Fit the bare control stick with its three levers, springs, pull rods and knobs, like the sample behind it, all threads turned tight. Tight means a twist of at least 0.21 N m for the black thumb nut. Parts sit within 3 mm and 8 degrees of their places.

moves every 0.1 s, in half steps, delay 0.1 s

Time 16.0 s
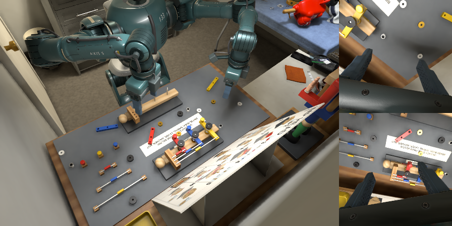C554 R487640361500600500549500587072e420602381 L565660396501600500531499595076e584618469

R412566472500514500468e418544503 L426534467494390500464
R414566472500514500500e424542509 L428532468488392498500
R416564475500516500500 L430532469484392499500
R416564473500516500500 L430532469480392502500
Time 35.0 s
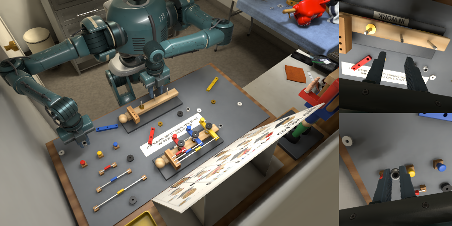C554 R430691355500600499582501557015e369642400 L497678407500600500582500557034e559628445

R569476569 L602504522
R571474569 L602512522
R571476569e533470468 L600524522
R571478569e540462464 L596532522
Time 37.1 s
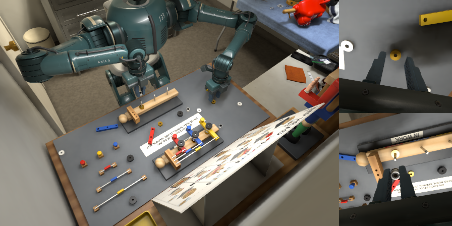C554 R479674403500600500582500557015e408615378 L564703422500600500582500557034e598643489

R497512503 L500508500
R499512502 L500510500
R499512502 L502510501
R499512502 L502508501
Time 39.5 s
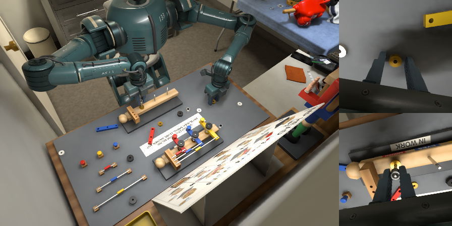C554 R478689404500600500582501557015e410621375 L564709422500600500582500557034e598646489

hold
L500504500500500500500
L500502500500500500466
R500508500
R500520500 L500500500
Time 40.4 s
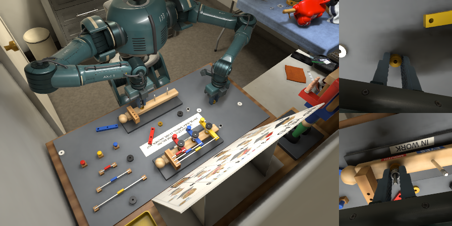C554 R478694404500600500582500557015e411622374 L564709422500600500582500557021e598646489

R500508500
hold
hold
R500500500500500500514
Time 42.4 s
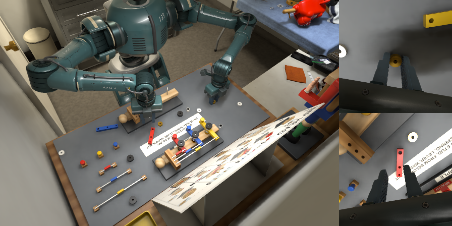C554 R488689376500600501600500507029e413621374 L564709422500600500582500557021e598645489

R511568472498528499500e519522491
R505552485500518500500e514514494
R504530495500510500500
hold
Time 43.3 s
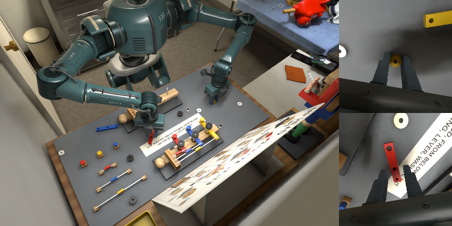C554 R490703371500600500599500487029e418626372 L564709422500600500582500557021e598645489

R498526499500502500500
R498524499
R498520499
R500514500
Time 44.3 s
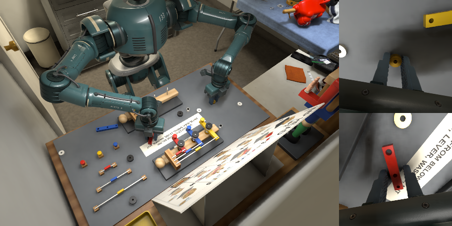C554 R490709371500600500599500486029e419629371 L564709422500600500582500557021e598645489

hold
hold
R500500500
R500484500
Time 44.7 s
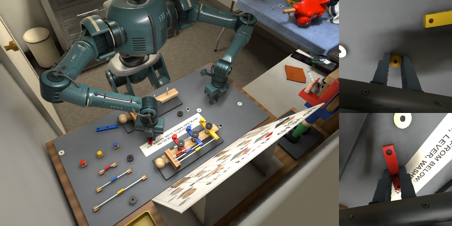C554 R490709371500600500599500486015e419629371 L564709422500600500582500557021e598645489

R500462500
R500436500
R500418500e486462511
R496406505500494500500e488458513
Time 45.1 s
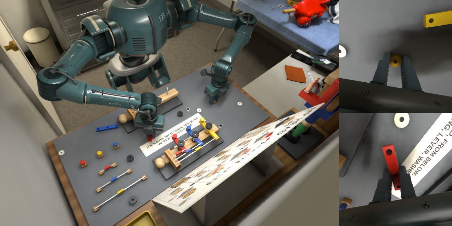C554 R490702371500600500599500486015e417627372 L564709422500600500582500557021e598645489

R494406513500486500500e483462514
R483422535500470500500
R471446562500454500500
R463466581500444500500
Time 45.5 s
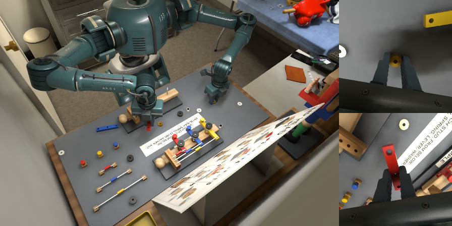C554 R488683374500600500600500498015e413619375 L564709422500600500582500557021e598645489

R462478587502440501500
R463486583501442502500e476492510
R467488576499450502500
R473492561500464500500
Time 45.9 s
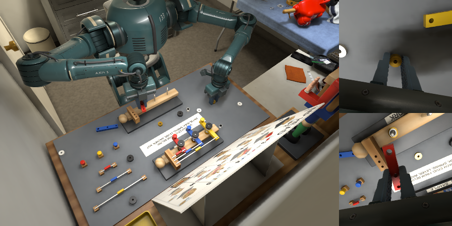C554 R481677390501600500594500534015e407618377 L564709422500600500582500557021e598645489

R480494544502476501500
R491498522502488501500
R498500508
hold
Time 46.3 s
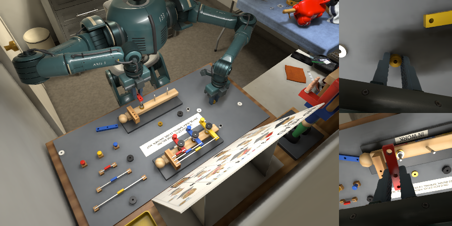C554 R476676401500600500583500556015e405617378 L564709422500600500582500557021e598645489

R500500500
hold
R503506503
R508516509
R510524509
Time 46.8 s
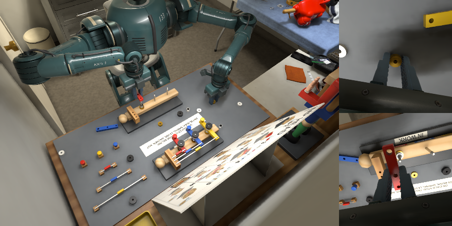C554 R476676402500600500582500557015e405617378 L564709422500600500582500557021e598645489

R510526509500498500500
R507528506
R503528503
R500526500
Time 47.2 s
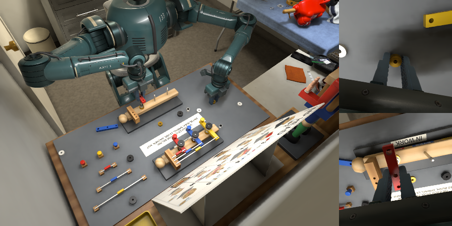C554 R478682404500600500582500557015e409618376 L564709422500600500582500557021e598645489

R500524500
R500522500e504502499
R500520500
R500514500
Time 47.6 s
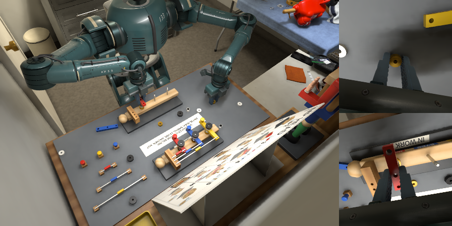C554 R478688404500600500582500557015e410620375 L564709422500600500582500557021e598646489

R499510502
hold
hold
R500500500
R499494502
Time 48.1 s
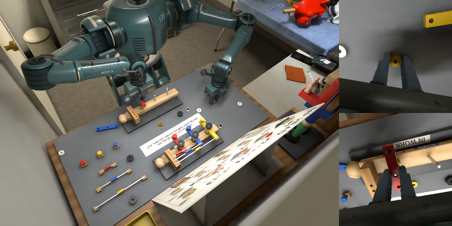C554 R478688404500600499582500557015e410620375 L564709422500600500582500557021e598646489

R500496500
R500504500
R500508500
R500508500
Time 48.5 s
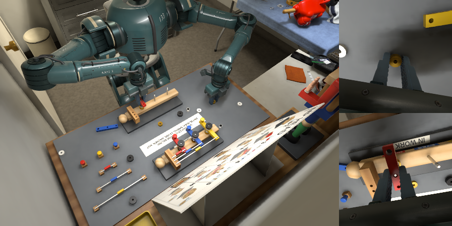C554 R478689404500600500582500557015e410620375 L564709422500600500582500557021e598646489

hold
hold
hold
R500510500
R500520500
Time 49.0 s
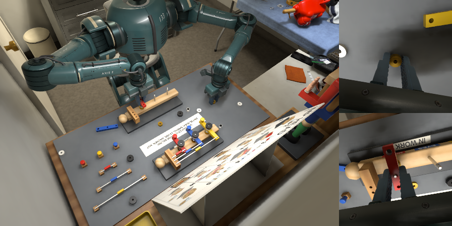C554 R478689404500600500582500557015e410621375 L564709422500600500582500557021e598646489

R500520500
R500512500
R500506500
hold
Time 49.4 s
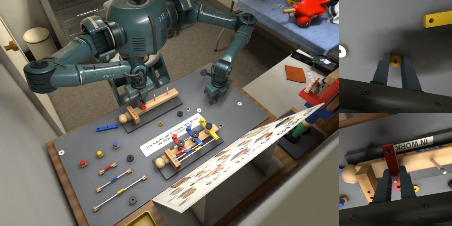C554 R478693404500600500582500557015e411622374 L564709422500600500582500557021e598646489

hold
R500502500500500500520
hold
hold
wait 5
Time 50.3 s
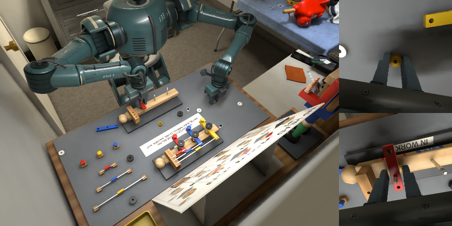C554 R478693404500600500582500557025e411622374 L564709422500600500582500557021e598646489

hold
hold
R500488500 L494486500
R500468500 L482460499
R493446494500504500500 L460442494
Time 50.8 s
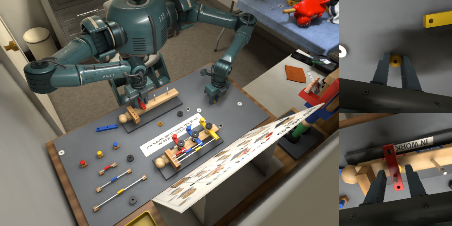C554 R478692404500600500582500557035e411622374 L564708422500600500582500557021e598645489

R479432485500512500500 L431438492
R456442472500522500500 L411442490
R430472454500532500500e404520536 L403444488
R417500444502540501500 L403444488
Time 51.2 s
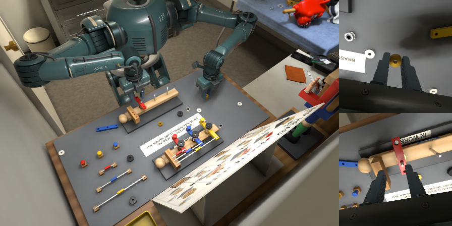C554 R475681402500600499585500552035e402620378 L553697421500600500582500557021e595640481

R413516443500546500500 L403444488
R413524443499550502500 L405448488
R415526443499552502500 L403454488500498500500
R415528443499554502500 L400462487
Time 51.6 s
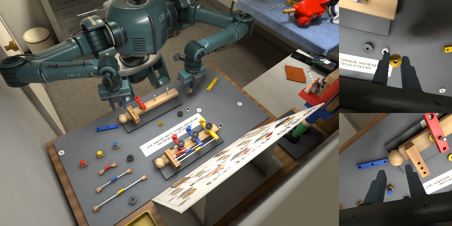C554 R455682389500600500598500520035e380631388 L530684418500600500582500557021e586633467

R413528443500556500500 L393470487e432470436
R413528443500556500500 L395480487e428474441
R413528443499554502500 L400488487
R415528443499554502500 L416492489
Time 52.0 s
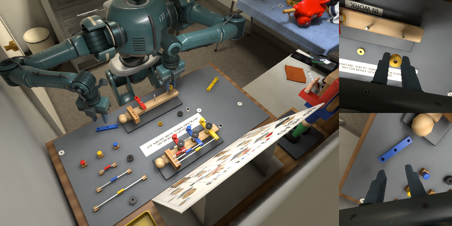C554 R439687378501600501599499484035e367644402 L510677415501600500581499558021e571627453

R415526443498554501500e475534547 L438494492
R417526444498550501500e485530535 L464496495
R415526441500550500500e486524531 L484498497
R419528444500546500500
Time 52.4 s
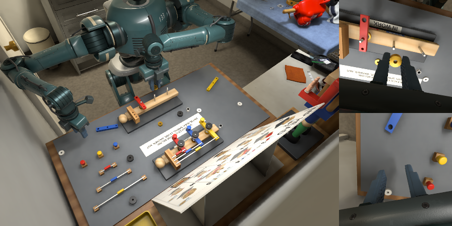C554 R418694365500600500582500443035e361651412 L493676413501600500582499558021e560626446

R424528448498540501500
R438528456498530501500
R461530471500520500500
R477526485499512502500
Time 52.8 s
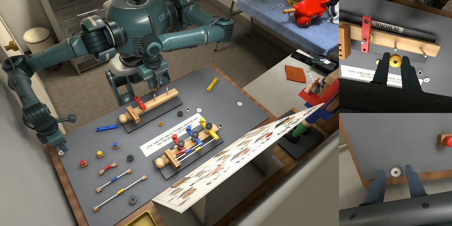C554 R404699355500600500563500423035e360653416 L492675413500600500581500558021e560626446

hold
hold
hold
hold
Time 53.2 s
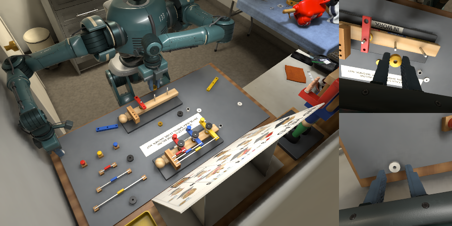C554 R399703352500600500558500418035e360652416 L493676413500600500582500558021e560626446

R500512500 L499514502
R498522501e498508506 L498526501
R497526503 L498534501
R499522502 L498536501
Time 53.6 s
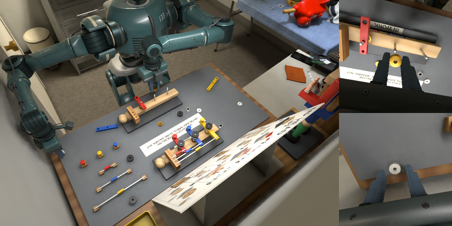C554 R399706352500600500558500418035e360653416 L492678413500600500582500558021e560627446

R500518500 L500534500
R500512500 L500530500
R500506500 L500524500499500502500
R500504500 L500520500
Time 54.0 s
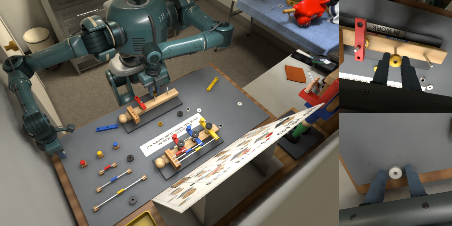C554 R399709353500600500558500418035e360653416 L492685413500600500581500558021e560631445

L500514500
R500504500501502498500 L500508500
hold
hold
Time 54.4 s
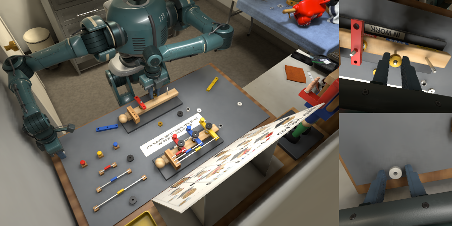C554 R399709353500600500557500418035e360653416 L492689413500600500581500558021e561633445

hold
R500502500500500500465 L500514500
L501528498
L501536498
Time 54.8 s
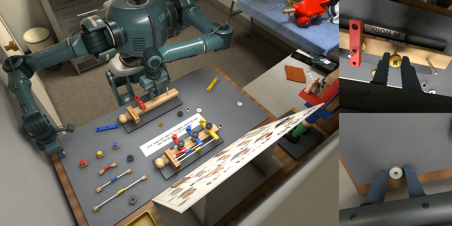C554 R399709353500600500557500418027e360653416 L492691413500600500581500558021e561633445

L498534499
L498526499
L500516500
hold
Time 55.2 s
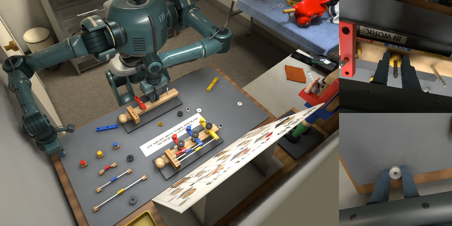C554 R399709353500600500557500418021e360653416 L492697413500600500581500558021e561637445

L500502500
hold
hold
L500500500500500500513
hold
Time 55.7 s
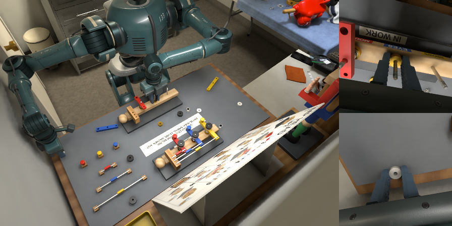C554 R399709353500600500557500418021e360653416 L492698413500600500581500558021e561637445

hold
hold
R505488504500496500500 L500488500
R516466509500490500500 L500468500
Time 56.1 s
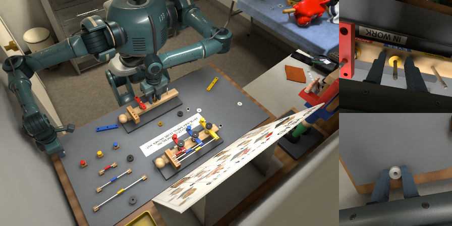C554 R399709353500600500557500418021e360653416 L492698413500600500581500558034e561637445

R537452524500482500500 L501444498
R563454540500470500500e502500494 L502420499
R581462551500460500500e507498485 L523422492500494500500
R585466557500454500500e508492479 L559444478500486500500
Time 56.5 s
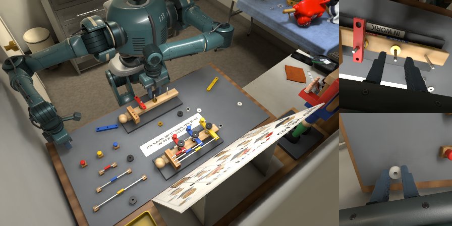C554 R409700359500600500571500429021e360653416 L493684413500600500581501558034e561631445

R585468557502450501500 L587472468500482500500
R588468556502448499500 L598490465501478498500
R588468556501446498500 L599498463501476498500
R588468556500446500500 L598502465500474500500
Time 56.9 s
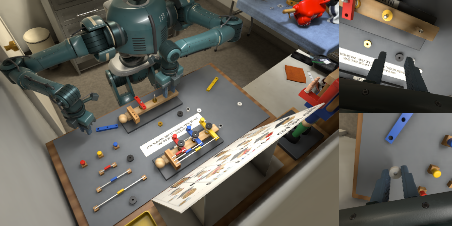C554 R428693371500600500592500460021e363649409 L511678406500600500572500569034e570628452

R588468556502444501500 L598502465500474500500
R588468556502444499500 L598502465500474500500
R586468555501446498500 L597502462500474500500
R586468555501446498500e568434439 L599502463500472500500
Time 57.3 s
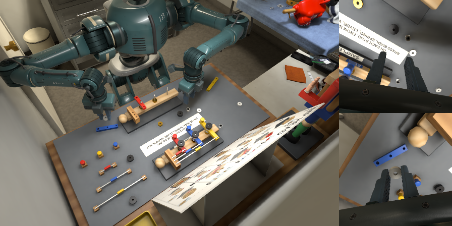C554 R446686383500600500600500500021e371640397 L532679399499600500557500582034e577630458

R586470555500448500500 L596510464501472498500
R588470556500450500500 L596524464499474498500
R586472555502456501500 L589540466498476499500
R581476551502460499500 L583552468500476500500
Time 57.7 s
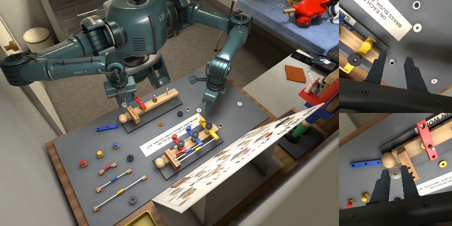C554 R462680393499600499594501533021e388625384 L551681392500600500542500591034e581632461

R568482543501468498500 L569564473500480500500
R552488530501478498500 L550574479498484499500
R530492517501488498500e537478496 L529570488498490499500
R512496508 L512554495
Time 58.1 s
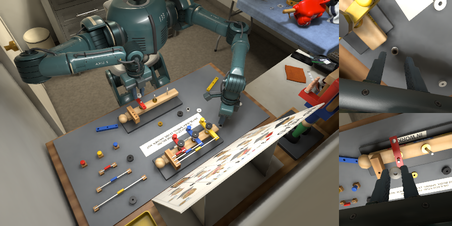C554 R478676403500600500583501556021e406616378 L567696386500600500526500596034e581639460

R502498501 L501534498
R501500498
L500504500
hold
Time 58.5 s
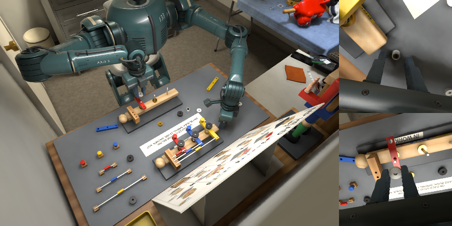C554 R478676403500600500582500557021e408614378 L568703386500600500526500597034e581643460

hold
R498514501 L500510500
R497528503 L502522501
R499536504 L502526501
R499536504 L500524500
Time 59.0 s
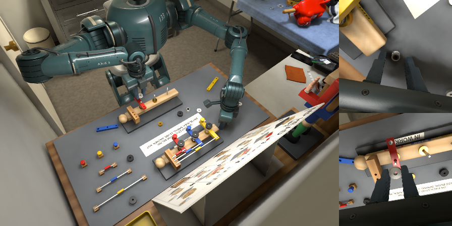C554 R478679404500600500583500556021e408615377 L568705386500600500526500597034e581644460

R499532502 L498518499
R500530500 L500512500
R500524500 L500506500
R500520500
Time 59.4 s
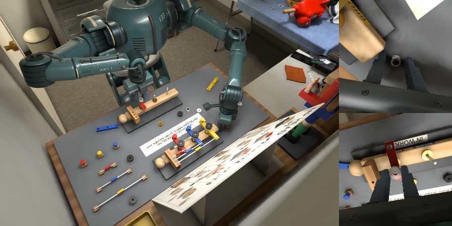C554 R478686404500600500583500556021e409618376 L568709386500600500526500597034e581646460

R500516500
R500514500
hold
R500510500502500501500
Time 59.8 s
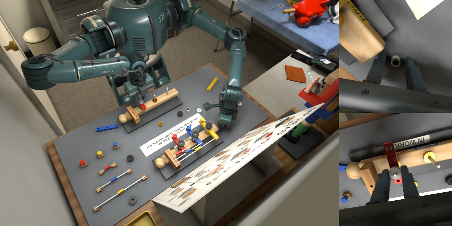C554 R478688404500600499583500556021e410620375 L568709386500600500526500597034e581646460

hold
hold
R498502499 L500502500500500500466
R498494499 L500500500
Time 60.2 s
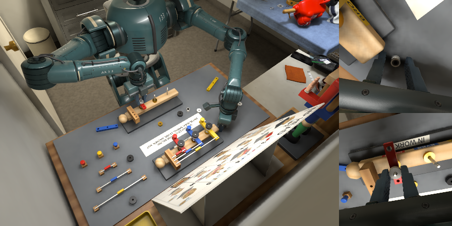C554 R478688404500600500583500557021e410620375 L568709386500600500526500597034e581646460

R498496499
R500504500
R500510500
R500512500
